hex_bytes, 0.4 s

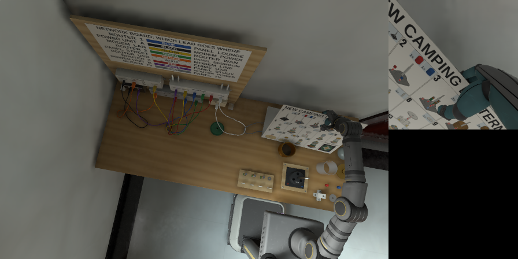R 649 1099 257, -3 99 -13, 22 14 97, 33, tips 13 16 105, 18 62 105, 4 61 105. Base. Camera 1356, 1 98 19, 100 -1 0

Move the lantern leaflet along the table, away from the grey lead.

800800800800800800C4980283F8018007CD8008007B8801800800800
